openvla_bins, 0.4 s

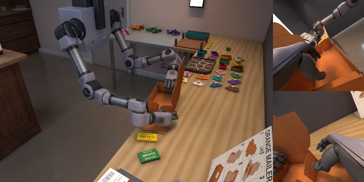R 182 117 1118, 40 -14 91, 91 20 -37, 46, tips 15 16 125, 23 77 126, 5 77 125, -11 40 66, -27 38 59. L 197 0 1287, -9 97 20, 26 -17 95, 47, tips 15 -16 124, 23 -78 125, 5 -78 125, -14 -78 122, -35 -78 109. Base. Camera 1551, 0 -86 -51

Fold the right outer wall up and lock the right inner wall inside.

140 114 157 127 127 131 123 128 128 128 128 128 128 128 128 128 128 128 128 128 128 128 127 154 141 128 128 128 126 128 128 128 128 128 128 128 128 128 128 128 128 128 128 128 128 128 128
